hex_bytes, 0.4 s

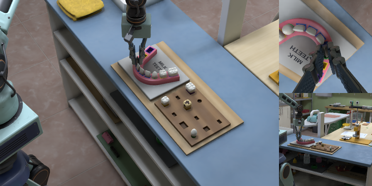R -30 1159 1163, 0 100 0, -100 0 3, 11. Base. Camera 1239, -1 76 65, 100 2 0

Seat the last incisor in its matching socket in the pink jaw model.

8037FC911800800800FFB800800800
